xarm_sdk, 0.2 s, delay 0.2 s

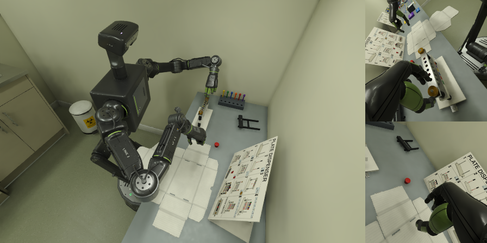R 414 -104 172, 0 0 -100, 94 33 0, 28, tips 15 17 124, 15 76 125, 6 43 74, -10 40 66, -21 39 59. L 448 335 171, -1 0 -100, 10 100 0, 36, tips 15 -21 124, 23 -72 125, 6 -72 125, -10 -41 65, -22 -39 59. Base. Camera 421 -660 897, -10 69 -72, 99 16 1
right.set_servo_cartesian([414.0, -104.4, 172.0, -179.9, 0.0, 109.6])
right.set_gripper_position(245)
right.move_thumb(15.2, 17.1, 124.4)
right.move_index(14.8, 76.2, 125.3)
right.move_middle(6.2, 43.3, 73.9)
right.move_ring(-9.7, 39.9, 65.8)
right.move_little(-21.2, 38.6, 59.4)
left.set_servo_cartesian([447.6, 335.3, 171.3, 179.9, -0.6, 174.3])
left.set_gripper_position(323)
left.move_thumb(14.7, -20.9, 124.4)
left.move_index(23.4, -72.2, 125.0)
left.move_middle(6.3, -72.5, 125.2)
left.move_ring(-9.9, -40.6, 65.5)
left.move_little(-21.6, -39.3, 58.9)
base.move(0.0, 0.0, 0.0)

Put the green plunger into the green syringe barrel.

right.set_servo_cartesian([413.9, -104.2, 172.1, -179.8, -0.1, 109.6])
right.set_gripper_position(243)
right.move_thumb(15.0, 16.3, 124.4)
right.move_index(14.5, 76.7, 125.3)
right.move_middle(6.2, 43.3, 74.1)
right.move_ring(-9.7, 39.8, 65.8)
right.move_little(-20.8, 38.7, 58.8)
left.set_servo_cartesian([466.8, 345.0, 200.9, 179.6, -0.4, 191.2])
left.move_thumb(14.9, -21.0, 124.4)
left.move_index(23.4, -72.5, 125.0)
left.move_middle(6.3, -72.7, 125.2)
left.move_ring(-9.9, -40.7, 66.5)
left.move_little(-21.3, -39.4, 58.4)
